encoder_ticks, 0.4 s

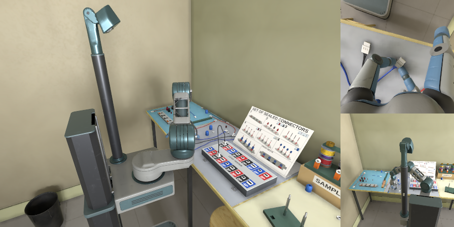R joints 11 -77 49 83 0 47 4, 409 390 17, 0 1 -100, 46 89 0, 16, tips 0 -17 157, 115 0 145, 0 18 157, -115 0 145. Torso joints 592. Base. Camera -63 -686 731, 31 86 -40, 93 -36 -5
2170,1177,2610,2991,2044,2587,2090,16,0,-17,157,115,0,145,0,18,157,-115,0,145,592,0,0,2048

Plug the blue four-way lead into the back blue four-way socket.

2169,1178,2605,2992,2044,2595,2089,1,0,-11,154,104,0,153,0,7,152,-104,0,153,592,0,0,2048
